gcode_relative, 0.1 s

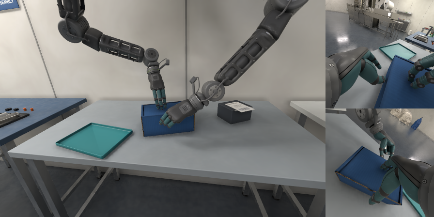R -22 4 121, -9 12 -99, 99 -12 -11, 96, tips 15 -10 123, 21 104 125, 4 110 124, -12 105 121. L 122 -19 82, -60 -38 -71, -53 85 0, 15, tips 16 -25 125, 15 -67 126, 7 -43 74, -10 -40 66. Base. Camera 672 -141 366, -91 19 -37, 23 97 -6

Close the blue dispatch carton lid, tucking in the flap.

T1 G91 G1 X-0.2 Y0.2 Z1.0
T1 M100 (thumb) -0.1 4.6 0.5
T1 M100 (index) 0.1 -3.9 0.5
T1 M100 (middle) 0.5 -3.2 -0.2
T1 M100 (ring) 0.0 -3.0 0.0
T2 G91 G1 X1.0 Y-0.1 Z0.6 A0.0 B0.0 C0.0 S18.4
T2 M100 (thumb) -0.3 3.1 0.0
T2 M100 (index) -0.5 -2.6 0.0
